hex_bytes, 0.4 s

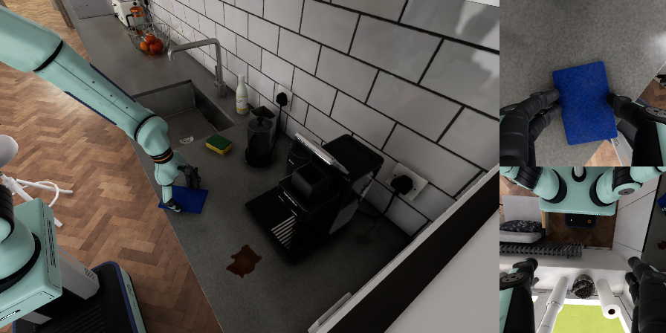R -565 147 -80, 0 100 0, 83 0 55, 152, tips 0 -92 177, 15 90 178, -15 90 178. L -215 655 486, 17 99 -3, -30 3 -95, 80, tips 0 52 176, 15 -51 178, -15 -50 178. Camera 678, 0 73 69, 100 -1 0

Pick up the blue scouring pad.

8008008008008008000008008008008008008008008008008F98727F983880270277C800800800800800800800800800
